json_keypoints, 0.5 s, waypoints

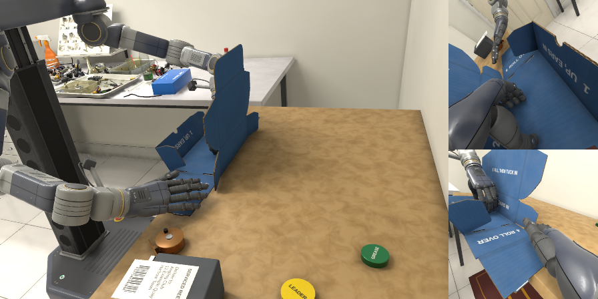R 553 -241 756, -6 57 -82, 80 52 30, 28, tips 56 104 74, 26 140 101, 4 153 102, -18 145 98, -40 122 85. L 582 39 777, 13 -2 -99, -4 100 -2, 64, tips 14 -6 124, 21 -84 125, 4 -85 125, -13 -86 122, -28 -88 109. Base. Camera 990 -797 1246, -38 80 -46, 92 37 -12
{"right": {"points": [560.0, -308.7, 854.4, 533.5, -253.0, 748.7, 571.8, -228.4, 762.8], "thumb": [55.5, 104.0, 74.3], "index": [26.5, 140.0, 101.4], "middle": [4.5, 153.2, 101.7], "ring": [-17.6, 144.7, 97.7], "little": [-39.6, 122.5, 85.2]}, "left": {"points": [566.2, 40.7, 896.4, 579.7, 80.6, 776.5, 583.3, -2.9, 778.3], "thumb": [14.3, -5.8, 123.7], "index": [21.0, -83.7, 125.2], "middle": [3.9, -84.9, 124.9], "ring": [-12.7, -85.7, 121.8], "little": [-27.7, -87.8, 109.3]}, "base": [0.0, 0.0, 0.000]}

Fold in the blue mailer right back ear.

{"right": {"points": [597.5, -289.4, 841.6, 586.0, -244.7, 728.4, 621.2, -219.1, 744.5], "thumb": [55.5, 103.8, 73.7], "index": [26.6, 139.8, 100.4], "middle": [4.6, 153.2, 101.8], "ring": [-18.0, 144.3, 97.9]}, "left": {"points": [567.6, 43.9, 880.8, 580.2, 81.3, 760.4, 582.8, 0.3, 762.9], "thumb": [15.3, -8.7, 124.9], "index": [21.1, -84.3, 125.4], "middle": [4.0, -85.1, 124.9], "ring": [-12.7, -85.8, 121.9], "little": [-27.6, -87.8, 109.3]}, "base": [0.1, 0.1, 0.000]}
